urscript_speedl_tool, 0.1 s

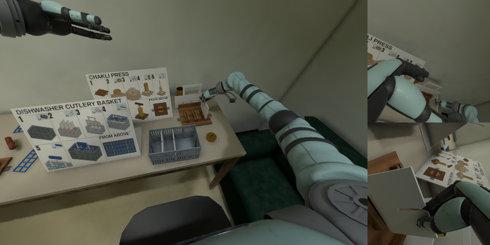R 130 472 576, -15 88 45, -98 -6 -20, 0, tips 13 34 105, 18 45 105, 3 45 105. L -176 71 325, 94 22 27, 34 -40 -85, 81, tips 13 10 103, 18 -89 104, 3 -89 105. Base. Head -12 46. Camera 1435, 1 76 65, 100 -1 0

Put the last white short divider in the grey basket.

speedl(in_tool([-0.060, 0.025, -0.147, 0.00, 0.00, 0.00]), a=5) # right
rq_move(255) # right
set_thumb([0.000, 0.000, 0.000]) # right
set_index([0.000, 0.000, 0.000]) # right
set_middle([0.000, 0.000, 0.000]) # right
speedl(in_tool([0.000, 0.000, 0.000, 0.00, 0.00, 0.00]), a=5) # left
rq_move(0) # left
set_thumb([0.000, 0.000, 0.000]) # left
set_index([0.000, 0.000, 0.000]) # left
set_middle([0.000, 0.000, 0.000]) # left
set_base([0.000, 0.000, 0.00])
set_head([0.00, 0.00])
